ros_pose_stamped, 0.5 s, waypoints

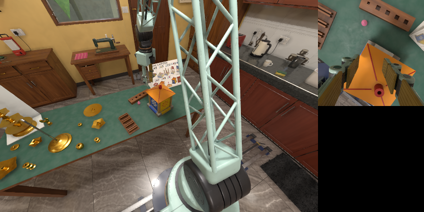R 749 -53 1068, -1 -1 -100, 58 -81 0, 58. Camera 51 177 1585, 60 -28 -75, -42 -91 0
pose: {position: {x: 0.7494, y: -0.0528, z: 1.0683}, orientation: {x: 0.952, y: 0.305, z: -0.005, w: 0.003}}
gripper: {position: 0.0576}

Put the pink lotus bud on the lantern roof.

pose: {position: {x: 0.8099, y: 0.0421, z: 0.9781}, orientation: {x: 0.952, y: 0.305, z: 0.000, w: 0.002}}
